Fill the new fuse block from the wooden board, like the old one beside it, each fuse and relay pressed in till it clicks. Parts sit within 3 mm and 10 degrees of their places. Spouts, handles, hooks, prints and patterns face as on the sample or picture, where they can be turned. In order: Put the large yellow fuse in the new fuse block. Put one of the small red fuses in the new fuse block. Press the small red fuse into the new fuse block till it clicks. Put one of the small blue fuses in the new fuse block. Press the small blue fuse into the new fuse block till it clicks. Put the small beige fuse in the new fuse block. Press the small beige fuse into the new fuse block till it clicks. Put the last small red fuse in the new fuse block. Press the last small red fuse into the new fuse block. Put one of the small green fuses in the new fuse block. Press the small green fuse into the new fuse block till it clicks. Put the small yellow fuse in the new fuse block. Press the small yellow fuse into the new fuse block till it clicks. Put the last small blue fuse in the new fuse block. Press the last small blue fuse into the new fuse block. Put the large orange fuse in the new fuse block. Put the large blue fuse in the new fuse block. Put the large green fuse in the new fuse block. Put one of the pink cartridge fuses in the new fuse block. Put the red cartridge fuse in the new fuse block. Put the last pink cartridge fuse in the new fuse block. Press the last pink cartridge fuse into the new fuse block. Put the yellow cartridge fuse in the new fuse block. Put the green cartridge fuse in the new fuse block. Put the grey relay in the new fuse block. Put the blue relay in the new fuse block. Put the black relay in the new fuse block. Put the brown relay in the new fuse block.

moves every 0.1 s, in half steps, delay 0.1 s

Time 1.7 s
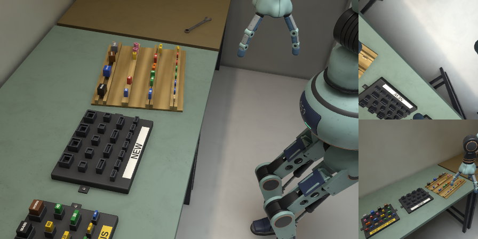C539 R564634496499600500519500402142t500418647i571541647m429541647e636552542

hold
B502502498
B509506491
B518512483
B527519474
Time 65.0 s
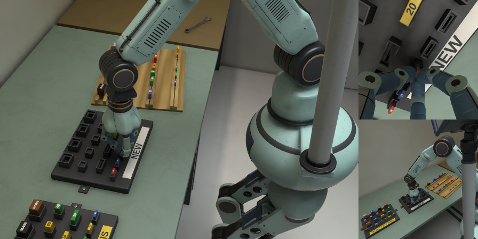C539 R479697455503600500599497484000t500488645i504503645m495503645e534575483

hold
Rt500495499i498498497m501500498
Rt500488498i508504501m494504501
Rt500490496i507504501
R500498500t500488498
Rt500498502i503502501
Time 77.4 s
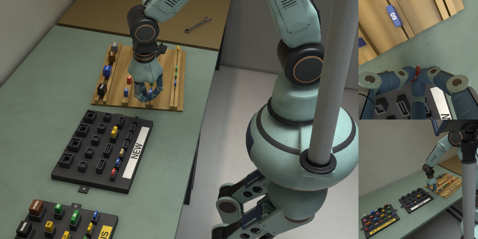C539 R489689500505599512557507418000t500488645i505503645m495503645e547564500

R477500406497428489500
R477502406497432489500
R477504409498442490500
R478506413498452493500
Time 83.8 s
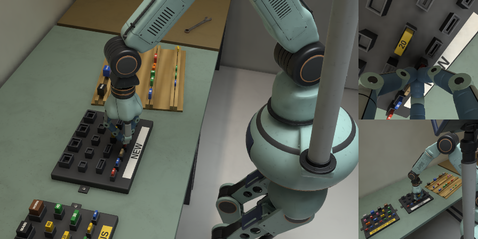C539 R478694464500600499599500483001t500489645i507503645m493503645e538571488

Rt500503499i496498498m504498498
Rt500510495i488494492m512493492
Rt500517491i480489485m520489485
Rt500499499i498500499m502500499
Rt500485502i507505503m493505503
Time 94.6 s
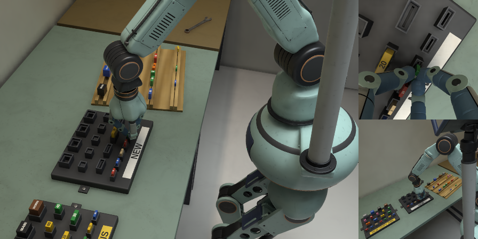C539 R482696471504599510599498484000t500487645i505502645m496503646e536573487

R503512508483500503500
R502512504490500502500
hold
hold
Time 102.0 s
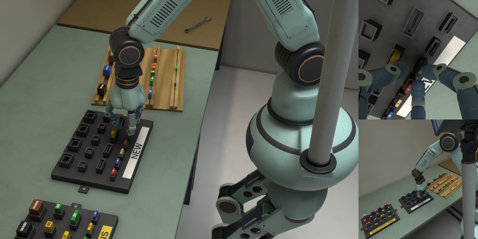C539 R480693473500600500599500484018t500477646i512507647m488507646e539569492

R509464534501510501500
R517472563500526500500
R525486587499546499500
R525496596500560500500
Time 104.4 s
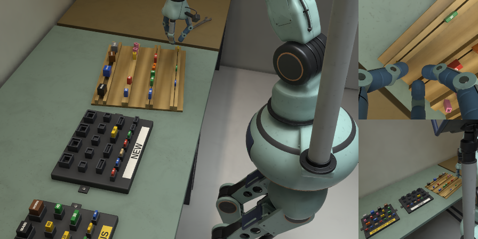C539 R508687586499600500403499476018t500477646i512507647m488507646e552569535

R509538531503512500500
R503528511
R500514503
hold
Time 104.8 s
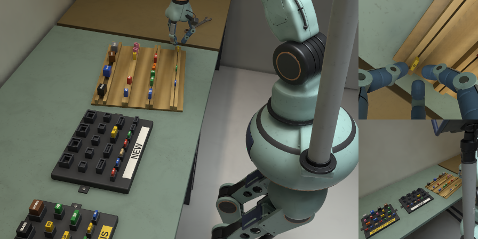C539 R510694595499600500401499490018t500477646i512507647m488507646e549574542

hold
hold
R500508500
R500514500500498500500
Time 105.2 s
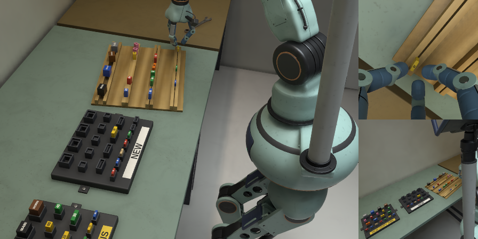C539 R510696595499600501401499489018t500477646i512507647m488507646e549574543

R500520500
R500524500
R500520500
R501510499
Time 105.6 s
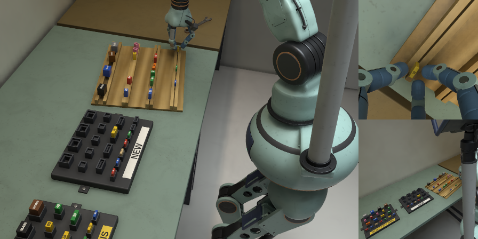C539 R510700595499600501401499488018t500477646i512507647m488507646e547576544

R501504499
hold
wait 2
Rt500505500i496497500m504498500
hold
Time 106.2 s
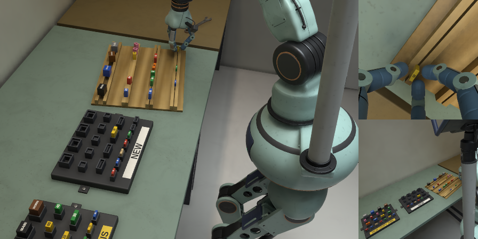C539 R510701595499600501401499488016t500478646i511507647m489506646e547576544

Rt500505500i495497500m504498500
Rt500505500i495497500m504497500
Rt500505500i495498500m504497500
Rt500505500m504497500
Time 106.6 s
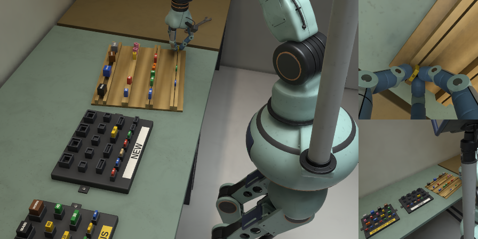C539 R510701595499600501401499488005t500484647i507504648m493504647e547576544

Rt500505498i492495495m508496496
Rt500516490i478487482m521488483
Rt500526482i467481467m532482468
Rt500529480i465480463m534481464
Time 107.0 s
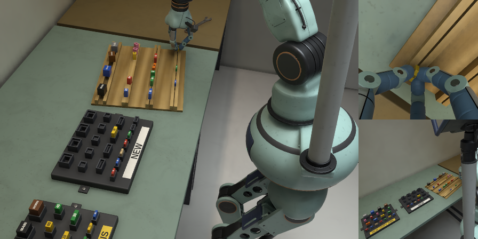C539 R510701595499600501401499488001t500486646i505502646m495502646e547576544

Ri465481465m534481466
hold
hold
R499498501
R499496501
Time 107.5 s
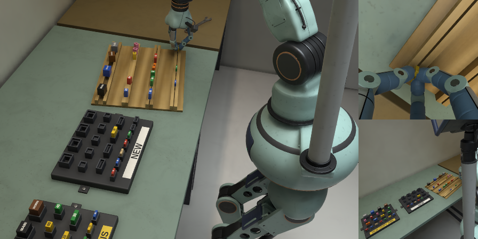C539 R510700595499600501401499488000t500487645i505502646m495502645e547576544

R500492500
R498476493
R495456482
R489450459497502500500t500527482
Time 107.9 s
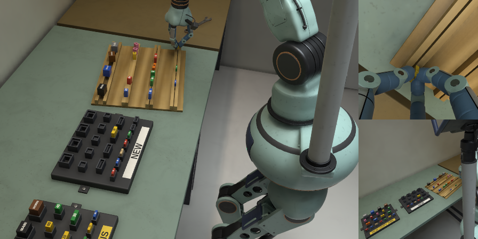C539 R510697594499600501401499489000t500487645i505502646m495502645e548575543

R480460428496506502500
R472476404496508502500
R471490395494508500500
R474498394493508502500
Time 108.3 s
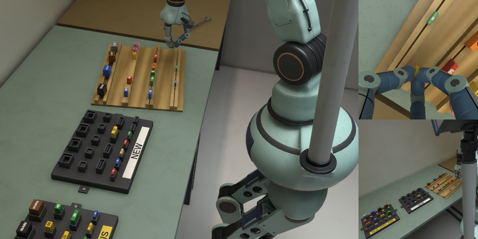C539 R505689577498600499400498493000t500487645i505502646m495502645e551568533

R472500393493508502500
R472500393493508502500
R471500395493508502500
R471500395493508502500
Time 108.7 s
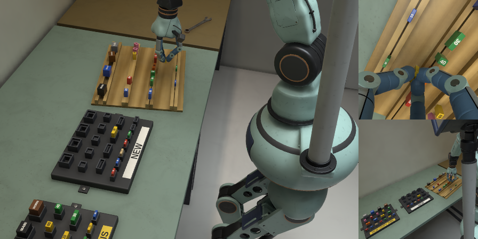C539 R499689550497600494400497500000t500487645i505502646m495502645e552564521

R471500395494508503500
R472500393493508502500
R472500393493508502500
R472500396493510502500
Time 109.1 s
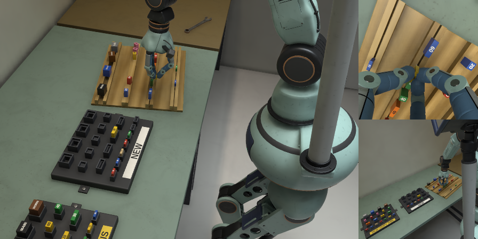C539 R493689526495599491400496506000t500487645i505502646m495502645e551563513

R471500397492510503500
R471500395492508503500
R469502393493508502500
R469502396493508502500
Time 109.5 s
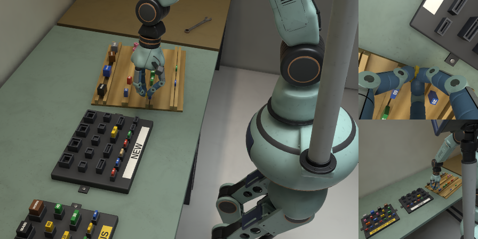C539 R487689503493599487401495514000t500487645i505502646m495502645e549563506

R471504400493506502500
R476510416496504502500
R482516438497502500500
R489518462
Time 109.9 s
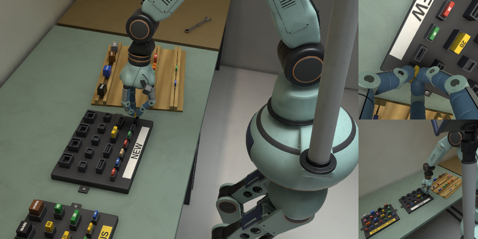C539 R482691484493598484402495517000t500487645i505502646m495502645e545565501

R495514485
R499506499
hold
hold
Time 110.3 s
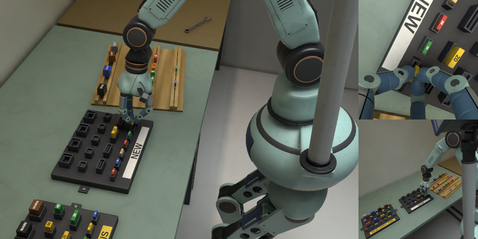C539 R481693483493598484402495517000t500487645i505502646m495502645e543566500

hold
R499508501
R499516501499500499500
R499514501
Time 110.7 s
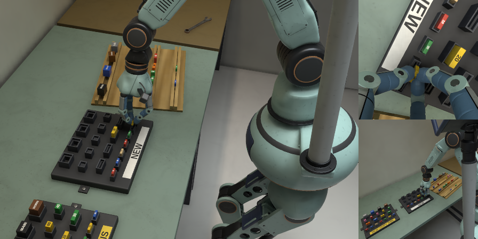C539 R481694483493598483402496517000t500487645i505502646m495502645e543567500

R499508501
R502504504
R502504507503500500500
R501506501514500497500
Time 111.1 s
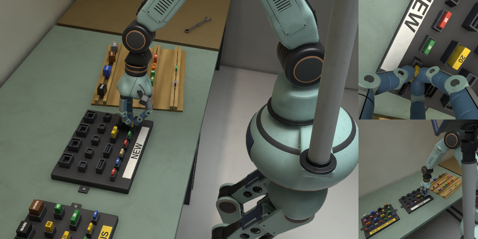C539 R481696483493598484402496517000t500487645i505502646m495502645e541568500

R498508493525500494500
R498510490524500495500
R498512493517500497500
R500510497510500498500
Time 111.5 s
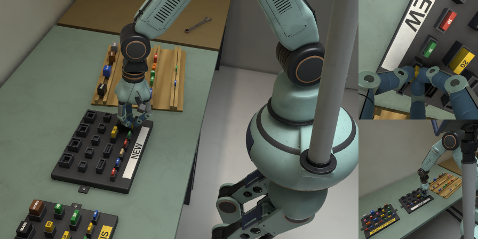C539 R481697482496600498401496517000t500487645i505502646m495502645e540569496

hold
hold
hold
R500516500
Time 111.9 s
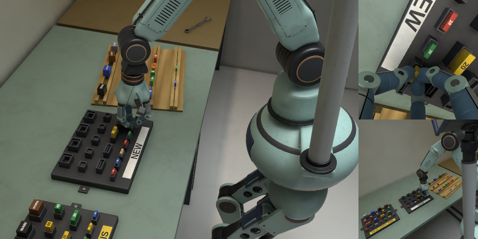C539 R481697482496600500401496517000t500487645i505502646m495502645e539569495

R500520500
R500514500
R501506501
R501502501
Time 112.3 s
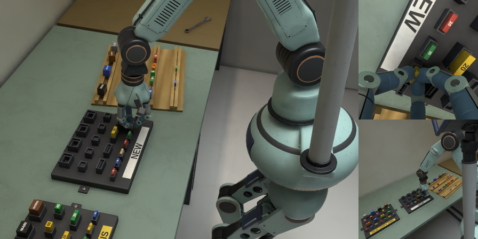C539 R481697482496600500401496517000t500487645i505502646m495502645e539569495

R501500501
Rt500527482
R499500501
hold
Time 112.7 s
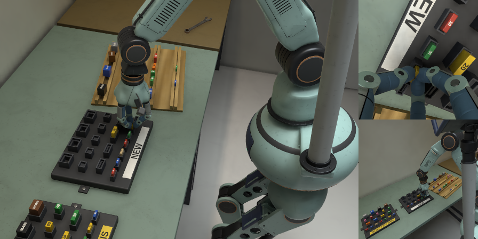C539 R481697482496600500401496517000t500487645i505502646m495502645e539569495

hold
Rt500511493i479488483m519489485
Rt500486499i507505501m493505501
Rt500489497
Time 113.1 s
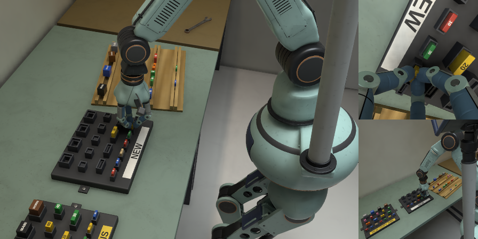C539 R480697482496600500401496517002t500484645i506502646m494502645e539569495

Rt500489496
Rt500495501
Rt500500503
Rt500503504
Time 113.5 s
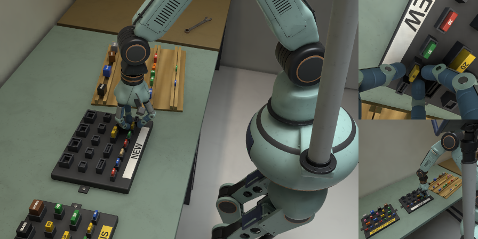C539 R481697482496600500401496517019t500474643i511507647m489507646e539569495

Rt500503503
hold
hold
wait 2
R501484499498500496500t500512500i498498500m502498500
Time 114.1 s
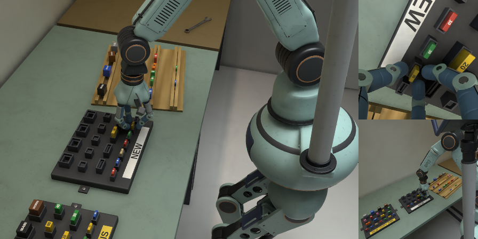C539 R481697482496600500401496517018t500477647i512507647m488507646e539569495

R503472500t500505498i494496497m505497497
R506476500500500497500t500514494i482489489m517490490
R511488497t500504500i499499500m501500500
R510498496t500512496i488494493m511494494
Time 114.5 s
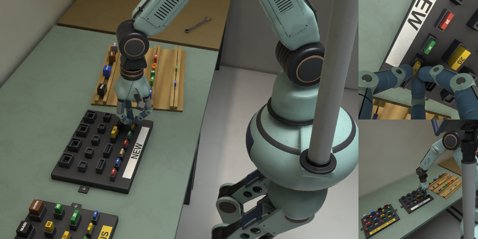C539 R482692482499600500401499517000t500488644i505501644m494502643e542567496

R506504497t500498503i503504503m497504503
R503512500t500501500i497499499m503499499
R501520501t500499501i499501500m501500500
R500522500t500502499i497499498m503499499
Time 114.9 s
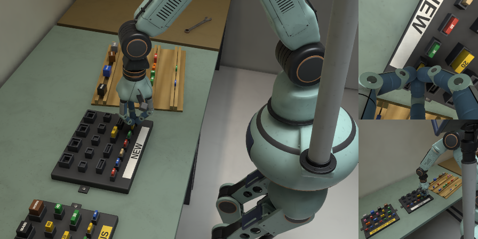C539 R483693481499600500401499517002t500489646i507503646m493504645e542567495

R501522499t500509495i489495493m511495493
R500518500t500516491i482491487m519491487
Rt500510496i489495494m511495494
R503504500t500502500i498500500m502500500
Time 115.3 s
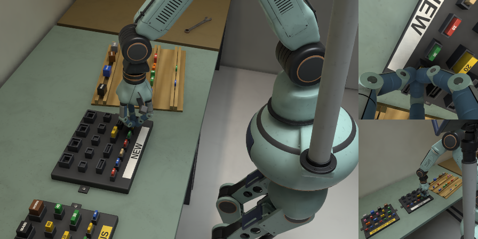C539 R483695481498600500401498517000t500491645i505501643m494501643e540568495

R503494500t500499501i501502502m499502502
R500490500t500499500i501501501m499501501
R500488500t500499501i505503502m496503502
R500492500i504503502
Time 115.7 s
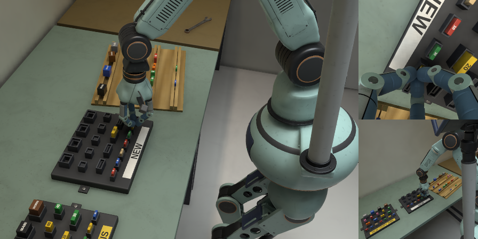C539 R483694481499600500401499517002t500489646i507503645m493503645e542567495

hold
Ri501501501m499501501
hold
Rt500489500i502502500m498502500
Rt500488500
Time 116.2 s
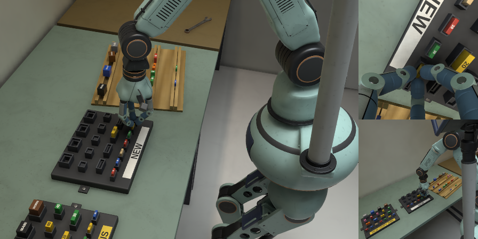C539 R483693481499600500401499517007t500489647i511505647m489505647e542567495

Ri501501500m499501500
hold
hold
hold
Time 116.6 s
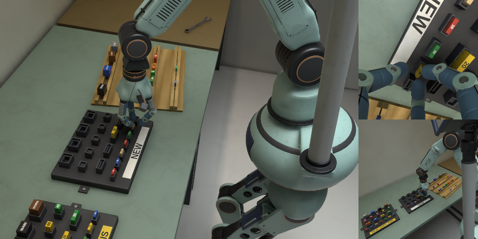C539 R483693481499600500401499517017t500477647i512507647m488506647e542567495

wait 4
R500494500
R502486504500502500500
R507474515500510500500
R516466529499522499500
R524474545499548499500
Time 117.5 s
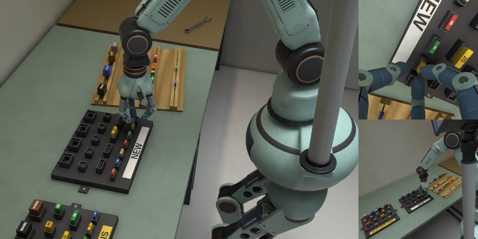C539 R484689484499600500403499522017t500477647i512507647m488506647e547564497

R527488553500570500500
R527496556500580500500
R527498553500582500500
R527500553501584499500
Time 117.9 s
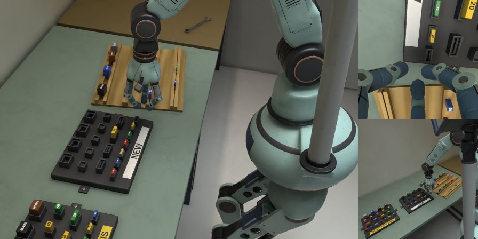C539 R490686495499600499427500568017t500477647i512507647m488506647e552561502

R527500553501582499500
R527500553501582499500
R525500552500582500500
R527500553500584500500
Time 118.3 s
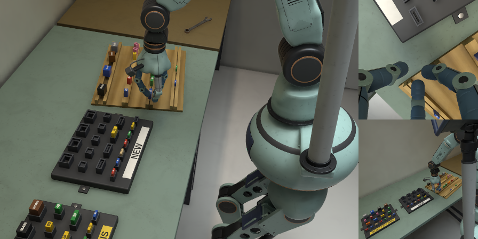C539 R495686507499600500481500598017t500477647i512507647m488506647e556560505

R528500555501582499500
R527500553501580499500
R525500552500582500500
R527500553500584500500
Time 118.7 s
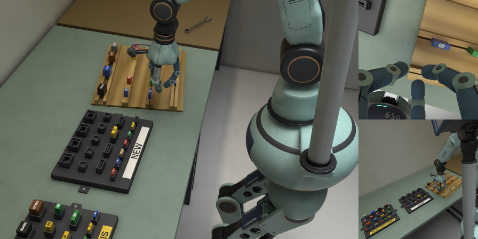C539 R501686519499600500544501590017t500477647i512507647m488506647e559559508

R527500553501582499500
R527502553501582499500
R525506552501580499500
R524512550501578499500
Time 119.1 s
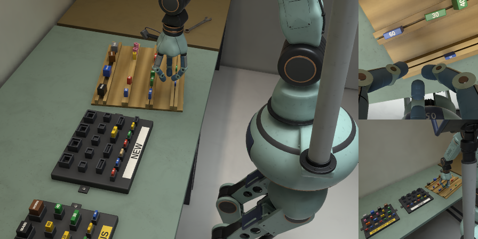C539 R507687531499600500589501546017t500477647i512507647m488506647e561558511

R524520548501572499500
R519530538501550499500
R512536525501530501500
R506528511501514501500
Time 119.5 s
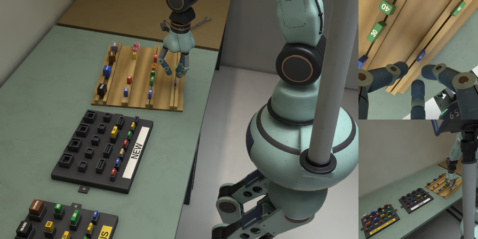C539 R511691540500600500600500505017t500477647i512507647m488506647e559560514

R503516503
hold
hold
hold
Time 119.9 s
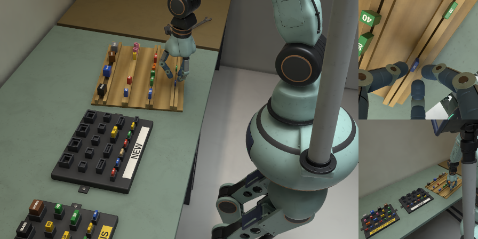C539 R512695542499600500600501498017t500477647i512507647m488506647e556561516

R500506500500498500500
R501514499
R500522497500498500500
R499524499500498500500
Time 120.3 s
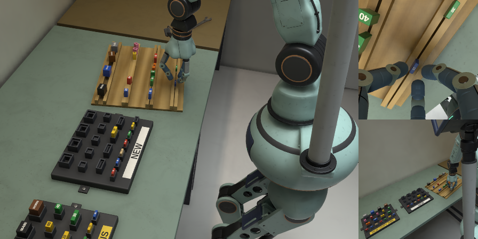C539 R512698541499600500600501500017t500477647i512507647m488506647e554562517

R500518500
R500510500
R500504500
R500502500
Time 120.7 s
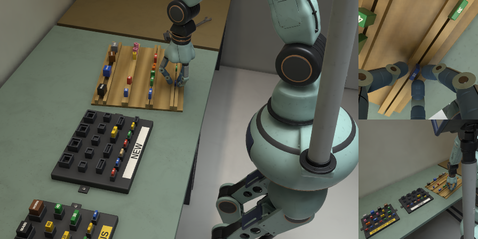C539 R512700541499600500600501500017t500477647i512507647m488506647e552563518

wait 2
Rt500506500i495498500m504498500
hold
Rt500506500i495497500m505498500
Rt500506500i495497500m505498500
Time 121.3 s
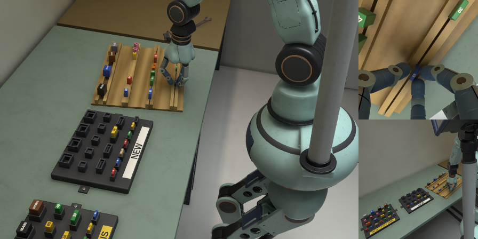C539 R512701541499600500600501500009t500482647i508505647m491505647e552563518

Rt500506500i496497500m505497500
Rt500504499
Rt500511494i485491489m515491490
Rt500522486i472484475m527484476
